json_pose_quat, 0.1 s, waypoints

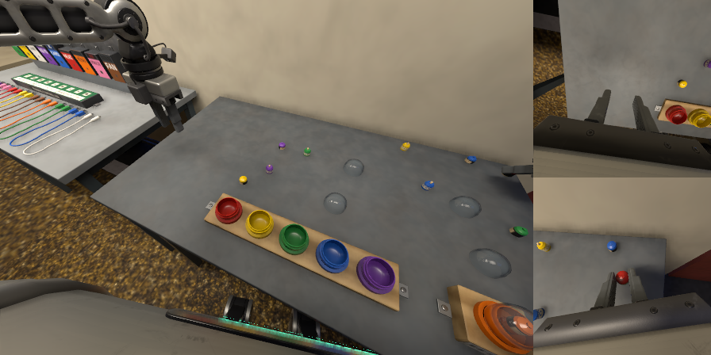R 557 -606 62, 64 6 -77, 9 -100 0, 22. L 469 330 157, 0 0 -100, -30 -95 0, 40. Base. Head 10 51. Camera 115 14 429, 62 11 -77, 18 -98 0
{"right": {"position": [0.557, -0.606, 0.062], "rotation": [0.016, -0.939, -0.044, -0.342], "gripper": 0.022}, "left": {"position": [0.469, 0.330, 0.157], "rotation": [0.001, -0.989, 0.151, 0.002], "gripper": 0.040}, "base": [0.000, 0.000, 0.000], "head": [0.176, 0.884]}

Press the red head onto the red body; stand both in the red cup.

{"right": {"position": [0.505, -0.595, 0.082], "rotation": [0.056, -0.926, -0.157, -0.338], "gripper": 0.000}, "left": {"position": [0.470, 0.330, 0.156], "rotation": [0.001, -0.988, 0.153, -0.001]}, "head": [0.173, 0.883]}
